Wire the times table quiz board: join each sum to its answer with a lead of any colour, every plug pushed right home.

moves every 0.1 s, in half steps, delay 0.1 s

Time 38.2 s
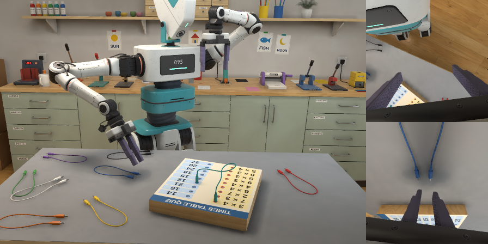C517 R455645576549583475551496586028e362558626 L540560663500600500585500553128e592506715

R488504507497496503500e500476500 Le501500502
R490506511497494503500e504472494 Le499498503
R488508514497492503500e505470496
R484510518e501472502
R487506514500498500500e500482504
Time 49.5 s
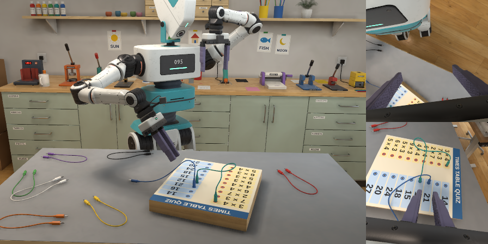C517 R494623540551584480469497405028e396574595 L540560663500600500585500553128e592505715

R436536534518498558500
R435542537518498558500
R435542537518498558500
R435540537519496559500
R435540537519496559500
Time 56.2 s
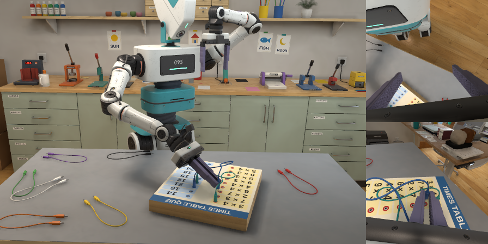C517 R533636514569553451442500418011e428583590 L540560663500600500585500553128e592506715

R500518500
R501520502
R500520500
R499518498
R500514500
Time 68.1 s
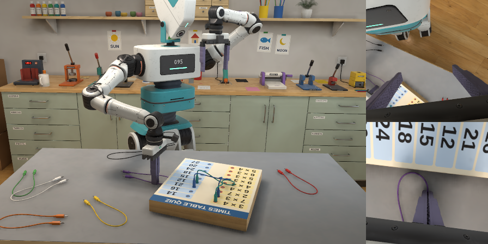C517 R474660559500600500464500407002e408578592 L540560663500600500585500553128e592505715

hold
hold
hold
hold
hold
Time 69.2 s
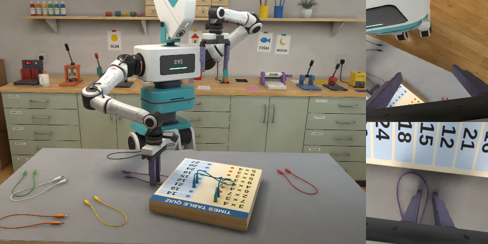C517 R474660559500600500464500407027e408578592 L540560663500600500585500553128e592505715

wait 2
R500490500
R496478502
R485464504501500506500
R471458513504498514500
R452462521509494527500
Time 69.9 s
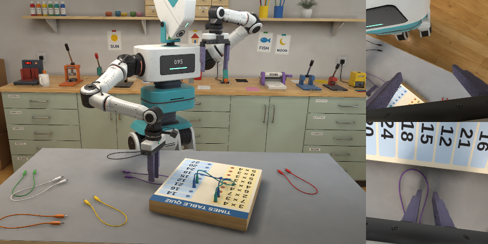C517 R472654560497600500464499407027e407576591 L540560663500600500585500553128e592505715

R436474528512492538500
R430484530513492546500
R428490531515492550500
R431492527514492544500e532488488
R437494525512494534500e519478489
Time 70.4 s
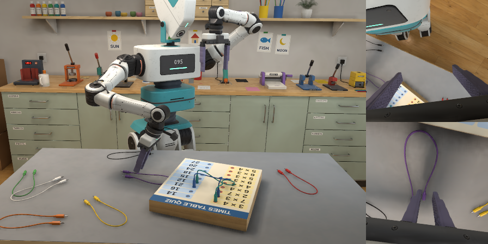C517 R454648568459591511472499404027e412574589 L540560663500600500585500553128e592505715

R454494520507498521500e502478495
R471496513504500509500e493486499
R485498506e494496501
R496500502e500500500
Re502498499
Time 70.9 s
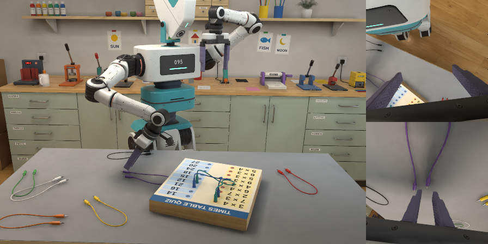C517 R445647571447584514474500404027e413569588 L540560663500600500585500553128e592505715

hold
hold
R498522501
R497544499
R499548498
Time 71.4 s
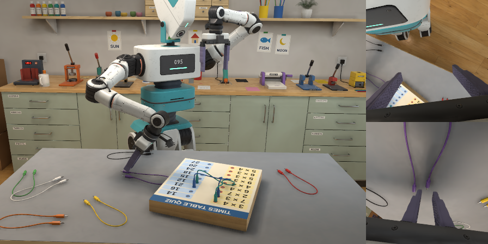C517 R445650571447584515474500404027e413570588 L540560663500600500585500553128e592505715

R500542500
R500530500
R500520500
R500510500
hold
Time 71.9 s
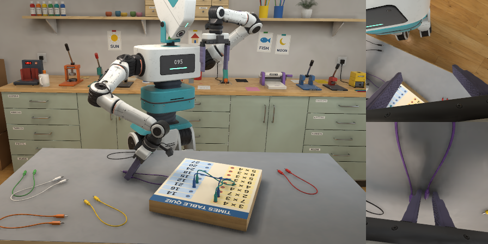C517 R445658571447584515474500404027e416574588 L540560663500600500585500553128e592505715

hold
R500506500500500500473
hold
hold
hold
hold
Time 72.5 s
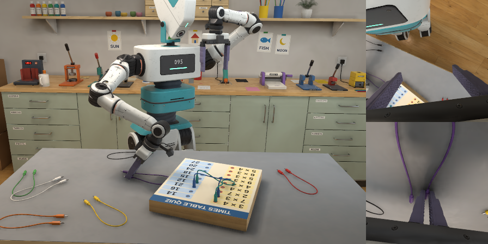C517 R445658571447584515474500404011e416574588 L540560663500600500585500553128e592505715

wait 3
R501490493498502496500
R506472484496502491500
R518448466493500479500
R530438448489500465500
R541442428487502455500
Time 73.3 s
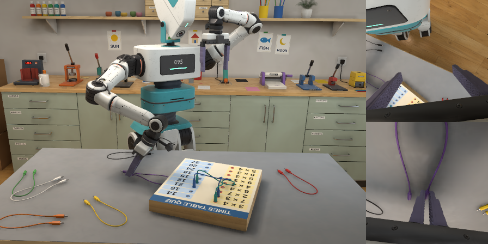C517 R447652567454588512473499404011e412570588 L540560663500600500585500553128e592506715

R548452414485502450500
R555460409482502447500
R556464406481502445500
R559464409483502446500
R564464411483502446500
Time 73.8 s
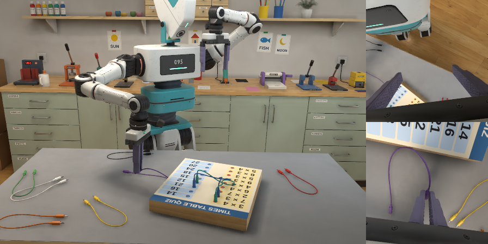C517 R460639544500600498471498404011e401565591 L540560663500600500585500553128e592506715

R575466420481502445500
R586468431481502445500
R596470444483502446500
R602474454483500446500
R603486462483500446500
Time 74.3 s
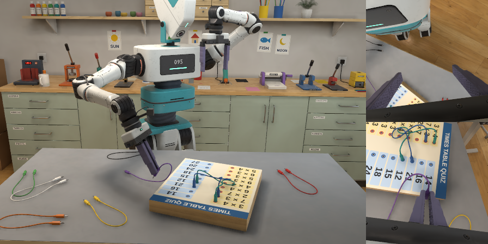C517 R481629523548586482468498405011e400568592 L540560663500600500585500553128e592505715

R597500467484502448500
R580522474488502457500
R562542482491502469500
R539544490495502483500
R520534496
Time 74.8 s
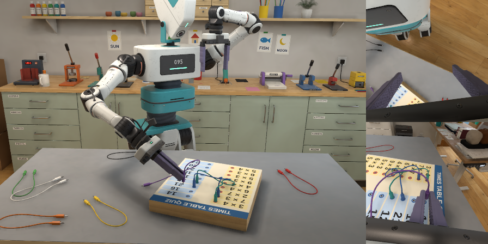C517 R505632514578556473467500406011e408583593 L540560663500600500585500553128e592505715

R506518499
R503506501
hold
R501500502
hold
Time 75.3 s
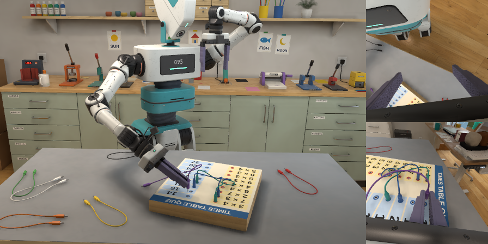C517 R507636514580553472466500406011e412586594 L540560663500600500585500553128e592505715

R498506501
R501510502
R501514502
R500516500
R500518500
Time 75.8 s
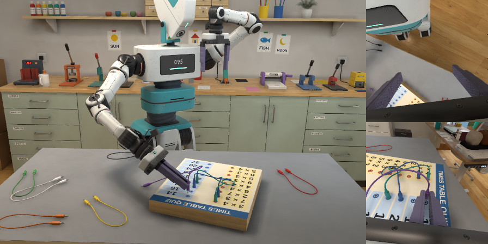C517 R507639514580554472467500406011e412587594 L540560663500600500585500553128e592505715

R501518502
R500518500
R500516500
hold
hold
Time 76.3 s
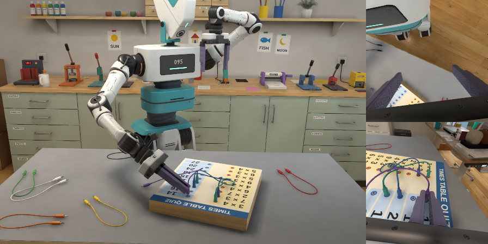C517 R507642514580553471466500406011e414589595 L540560663500600500585500553128e592505715

R498522501
R496532502
R496536502
R495542504
R493544503
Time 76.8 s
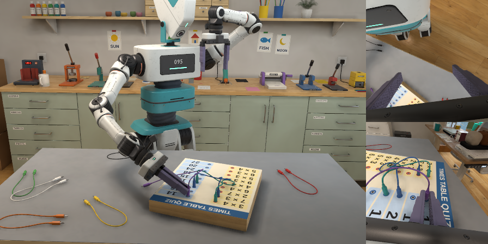C517 R507643514581550471466499406011e415591595 L539559664500600500585500553128e592505715

hold
hold
hold
hold
R496524502
R496516502
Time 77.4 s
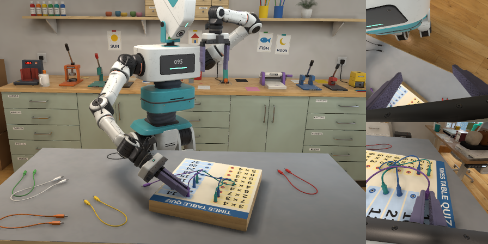C517 R507644514581550471466500406010e415592596 L540560664500600500585500553128e592506715

R499506503
R499498503
R501496502
R501496502500498500500
hold
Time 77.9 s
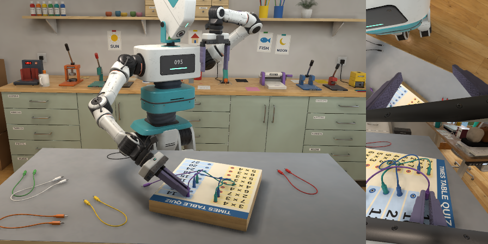C517 R507644514579554471466500406010e414590595 L540560663500600500585500553128e592506715

hold
R501496502500500500510
hold
hold
hold
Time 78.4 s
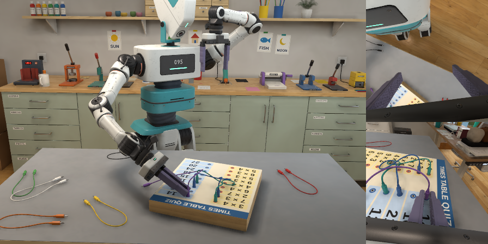C517 R507644514580553472467500406021e415590595 L540560663500600500585500553128e592505715

hold
hold
hold
R493494503
R483484505
R471470508e457476501
